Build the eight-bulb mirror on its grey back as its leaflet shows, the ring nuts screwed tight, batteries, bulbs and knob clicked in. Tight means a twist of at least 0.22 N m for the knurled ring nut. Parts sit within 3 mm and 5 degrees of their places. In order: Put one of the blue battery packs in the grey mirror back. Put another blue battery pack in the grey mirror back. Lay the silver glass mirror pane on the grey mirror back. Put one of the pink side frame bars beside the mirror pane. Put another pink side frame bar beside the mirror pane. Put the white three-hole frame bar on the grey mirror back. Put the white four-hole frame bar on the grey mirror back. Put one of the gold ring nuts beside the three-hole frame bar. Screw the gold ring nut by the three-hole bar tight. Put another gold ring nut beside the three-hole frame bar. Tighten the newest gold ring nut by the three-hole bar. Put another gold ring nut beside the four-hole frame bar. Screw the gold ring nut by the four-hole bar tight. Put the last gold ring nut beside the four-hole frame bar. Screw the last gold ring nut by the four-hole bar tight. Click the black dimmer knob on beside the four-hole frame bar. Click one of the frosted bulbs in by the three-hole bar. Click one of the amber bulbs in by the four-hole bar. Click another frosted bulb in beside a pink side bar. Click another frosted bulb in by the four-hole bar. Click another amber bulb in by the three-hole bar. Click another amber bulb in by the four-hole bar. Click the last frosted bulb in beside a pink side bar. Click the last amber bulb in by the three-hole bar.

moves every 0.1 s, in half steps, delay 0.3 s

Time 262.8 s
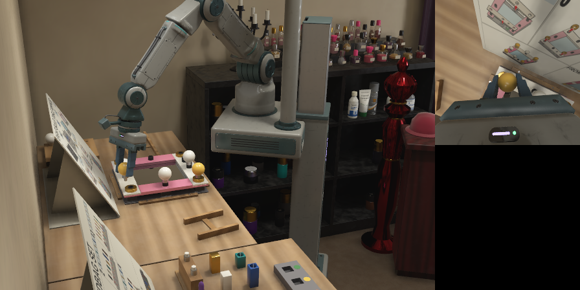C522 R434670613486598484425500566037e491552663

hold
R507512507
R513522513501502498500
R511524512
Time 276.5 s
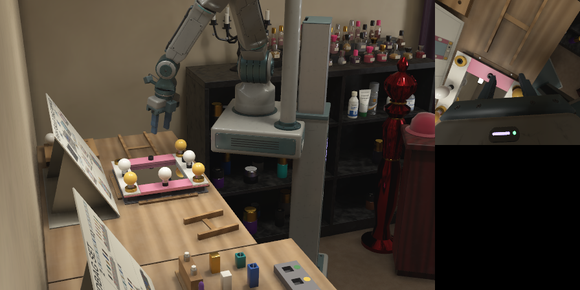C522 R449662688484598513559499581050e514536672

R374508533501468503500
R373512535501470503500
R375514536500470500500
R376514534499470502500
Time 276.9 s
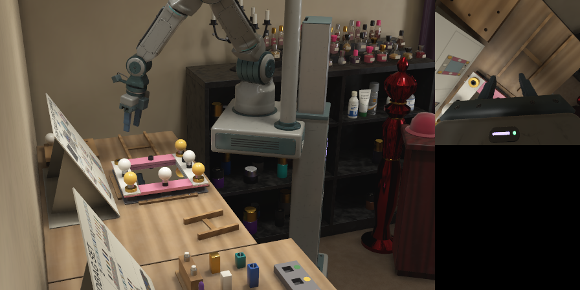C522 R423663695482598509540499591050e494540677

R376516534499468502500
R376516534499468502500e416562541
R374518533499468502500
R375520532499470502500
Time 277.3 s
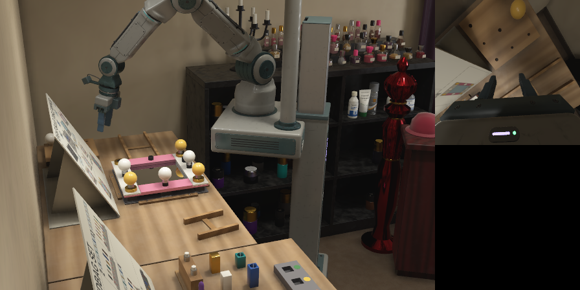C522 R398666702480598505520499598050e475549685

R377520533499470502500
R377520533499470502500
R386520529499470502500
R402518523501474503500
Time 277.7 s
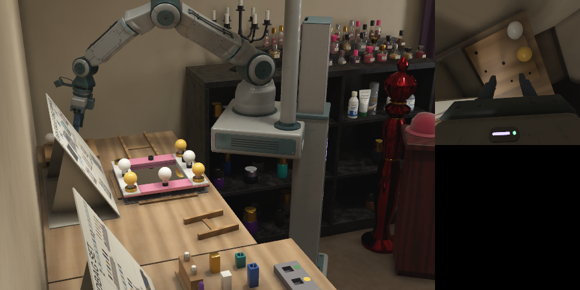C522 R372670709479598500498500600050e459562694

R439510513501484503500
hold
hold
R501500498
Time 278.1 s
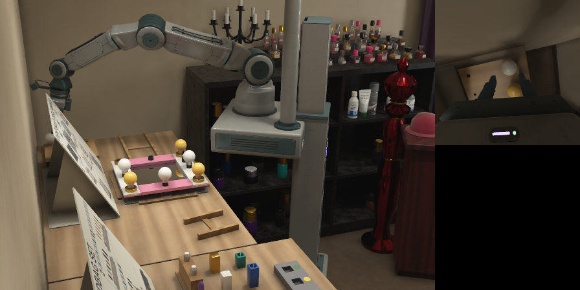C522 R351673715479598496479500598050e445582707

hold
R497514501
R493536500
R488554500
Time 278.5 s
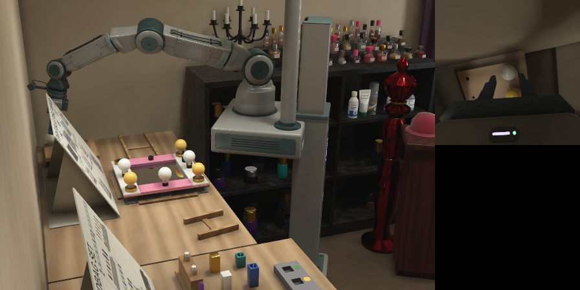C522 R350673715479598495478500598050e444586708

R487554499
R491540499
R496520500
R498506499
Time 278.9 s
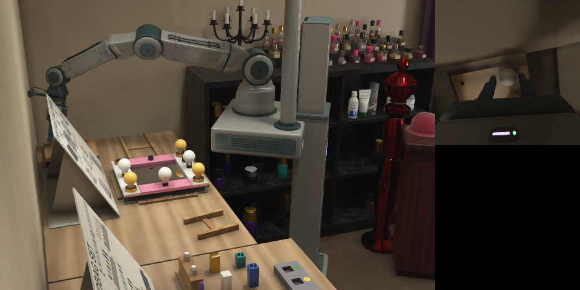C522 R348681715479598496478500598050e442591709

R500500500
R500500500500500500460
R500500500500500500460
R500500500500500500460
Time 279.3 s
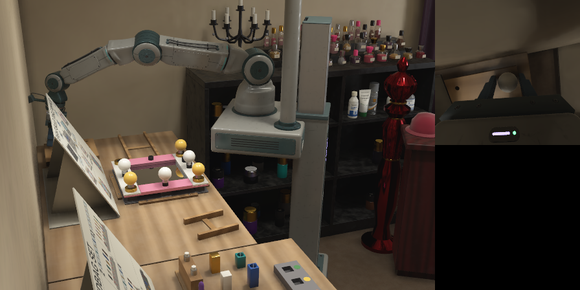C522 R347685714479598495478500598050e441596710

hold
hold
hold
R500476500
R506450499
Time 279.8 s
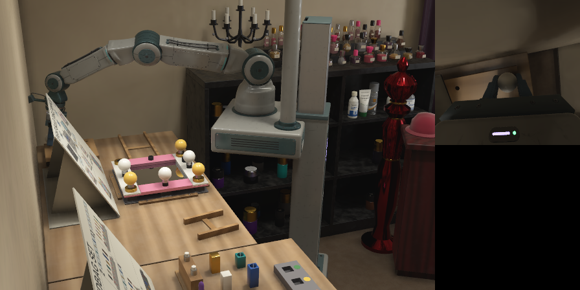C522 R347685714479598495478500598037e441596710

R533436486500498500500e524424473
R570444469500494500500
R600458452500490500500
R616472449501490498500
R624486447499490497500
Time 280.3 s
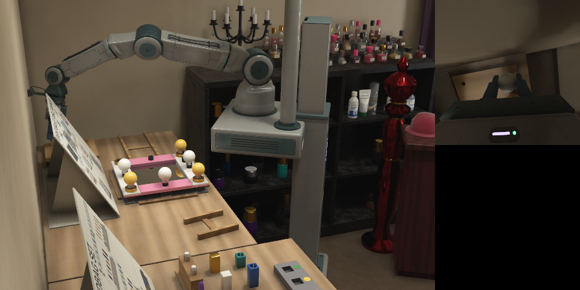C522 R349677714478598495478500598037e443588708

R627492443499490497500
R627494443499488497500e568420472
R628496442501488498500
R627498443501490498500
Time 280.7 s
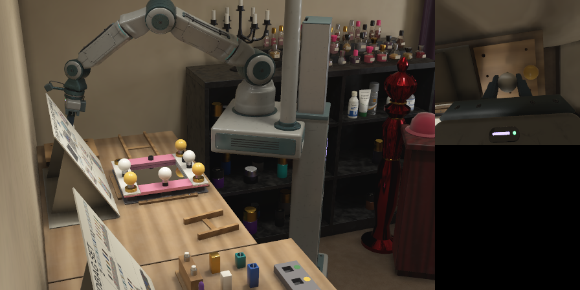C522 R371671703479597494471500596037e456565700

R627500443501490498500
R627502443499490497500
R625502442499490497500
R626502441498490499500
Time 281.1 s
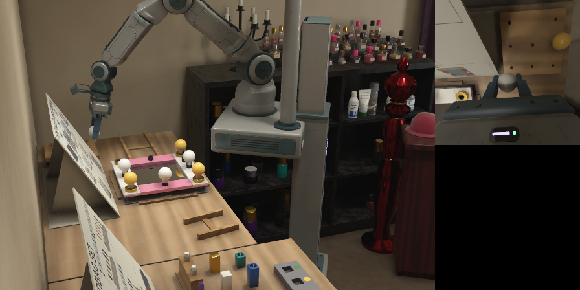C522 R396670692479598492464500593037e469550695

R625504442500488500500
R617504447500490500500
R600504455501492498500
R562502473499494497500
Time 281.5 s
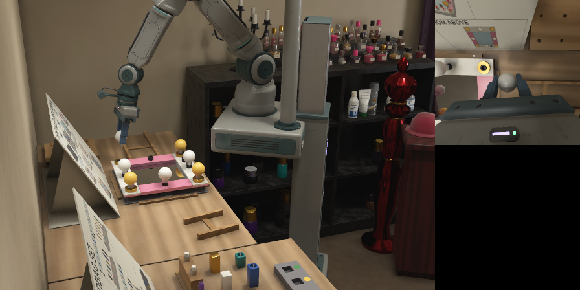C522 R422670680481598491457500590037e482540693

hold
R500500500
R497500501
hold
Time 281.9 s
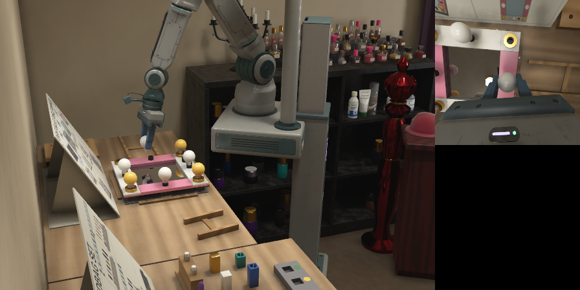C522 R442671671481598490452500588037e491536690

hold
R508512505499500502500
R515524510
R513526509
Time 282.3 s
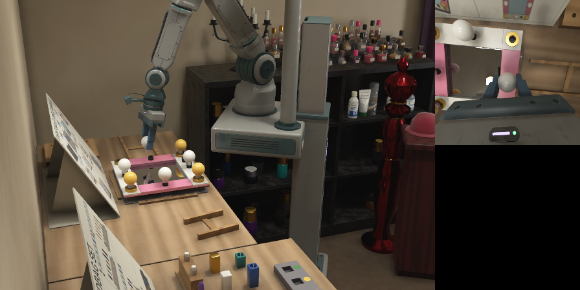C522 R442671671482598489451501587037e490536690

R503520502
R500522500
R500524500
R500528500
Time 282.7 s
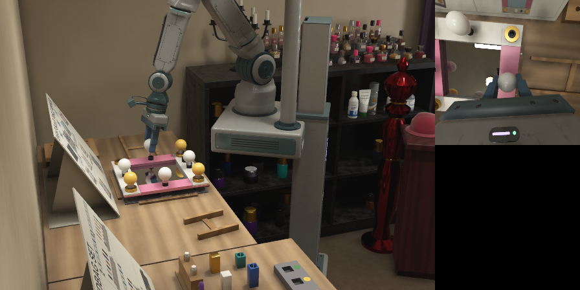C522 R444675673481598489451501587037e487537692

R498530499
R498530499
hold
hold
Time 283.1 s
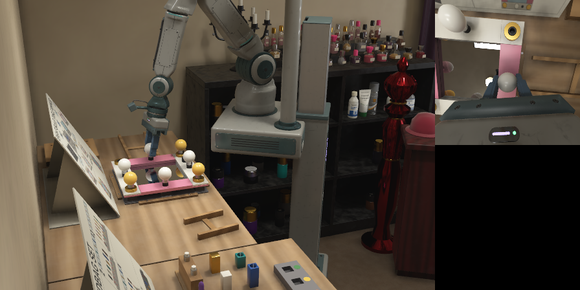C522 R444678672481597488451501587037e483539693

R500514500
R500500500
R500498500
hold
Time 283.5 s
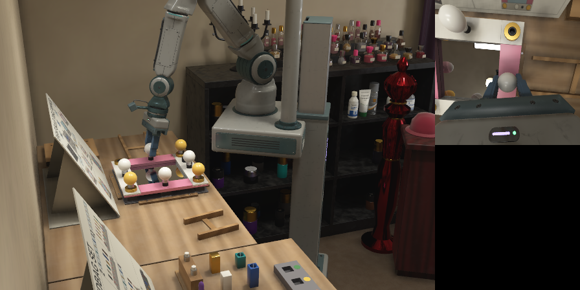C522 R444678672480597488451501587037e483539694

hold
R500498500500500500513
R500500500
hold
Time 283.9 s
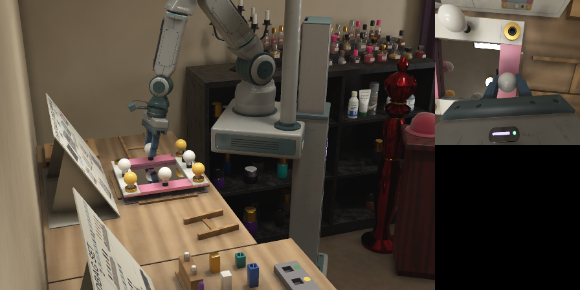C522 R444678672481598489451501587037e484539693

hold
hold
hold
R500468500
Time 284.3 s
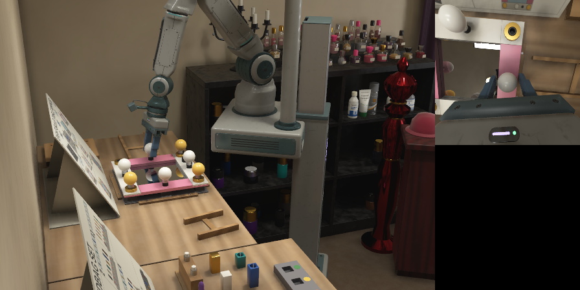C522 R444678672481597489451501587050e484539693

R496436502500502500500e568464487
R477420514500506500500e573464490
R452432531500512500500
R418454550500516500500
R402472561500518500500
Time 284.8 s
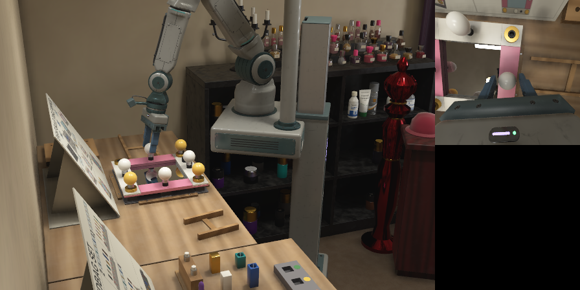C522 R444672673481598489452501588050e490535692

R391490566503518499500
R389500566502518501500
R390506567500518500500
R393508567500518500500e431544503
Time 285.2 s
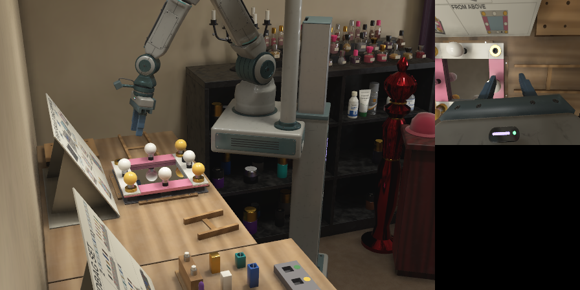C522 R430661681480598490461501592050e493533693

R391512566500518500500e432552499
R391516563502518501500e430556505
R391520566501520503500e429562511
R393520567501520503500
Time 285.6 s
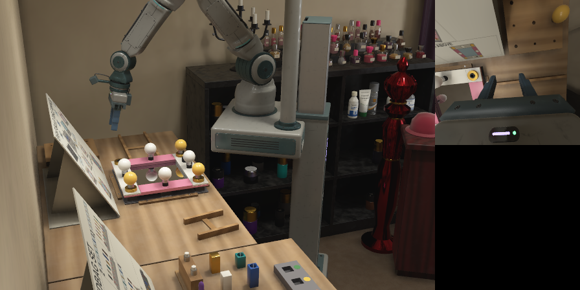C522 R408662695480598494473501596050e480541695

R395524563499518502500
R396528562500518500500
R405532556500516500500
R420534546502514501500
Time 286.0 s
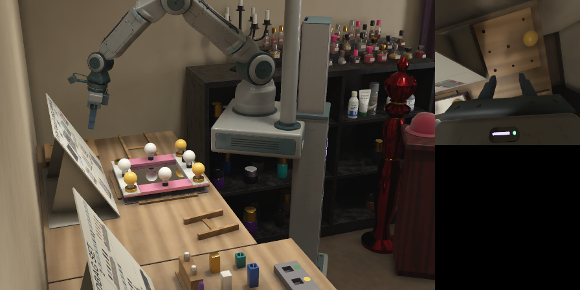C522 R386666708479598497486500599050e465553696

R452522526501508503500
hold
R498498499
hold
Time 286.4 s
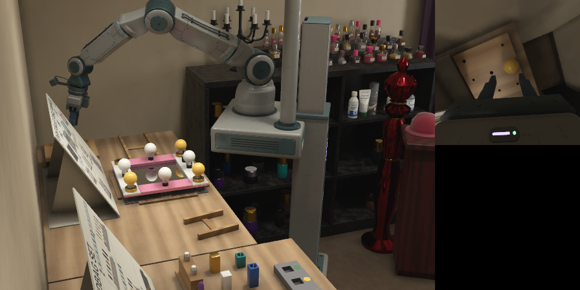C522 R367672719479598499497500600050e452569701

hold
hold
R496524500
R491550499
